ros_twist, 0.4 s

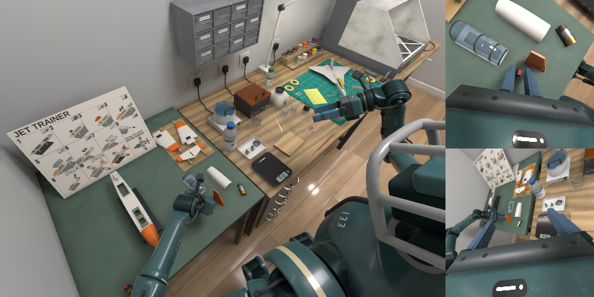R 429 -145 1109, 48 70 -53, 56 -71 -43, 110. L 428 266 815, 33 -43 -84, -79 -61 0, 19. Base. Camera 91 378 1582, 55 -28 -78, -42 -91 2

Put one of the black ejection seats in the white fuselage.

right_twist: {linear: {x: 0.000, y: 0.000, z: 0.000}, angular: {x: 0.00, y: 0.00, z: 0.00}}
right_gripper: {position: 0.110}
left_twist: {linear: {x: 0.000, y: 0.000, z: -0.002}, angular: {x: 0.00, y: 0.00, z: 0.00}}
left_gripper: {position: 0.000}
cmd_vel: {linear: {x: 0.000, y: 0.000}, angular: {z: 0.000}}
